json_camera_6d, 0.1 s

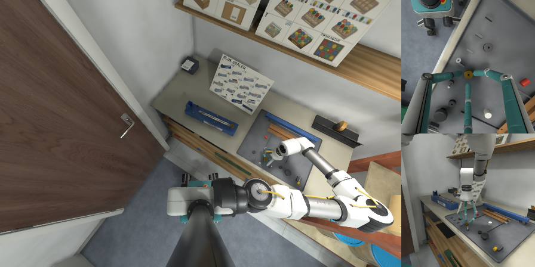R 463 177 1071, 1 36 93, 53 -79 31, 32, tips 0 -22 199, 19 11 199, -19 11 199. Base. Camera 1104, -1 -36 -93
{"arm": {"position": [0.463, 0.177, 1.071], "rotation": [-0.850, -0.489, 0.195, 0.526, -0.794, 0.305], "gripper": 0.032, "thumb": [0.000, -0.022, 0.199], "index": [0.019, 0.011, 0.199], "middle": [-0.019, 0.011, 0.199]}, "base": [0.000, 0.000, 0.000]}

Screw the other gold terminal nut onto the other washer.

{"arm": {"position": [0.462, 0.181, 1.085], "rotation": [-0.849, -0.491, 0.196, 0.528, -0.793, 0.304], "gripper": 0.032, "thumb": [0.000, -0.021, 0.199], "index": [0.020, 0.010, 0.199], "middle": [-0.020, 0.011, 0.199]}, "base": [0.000, 0.000, 0.000]}
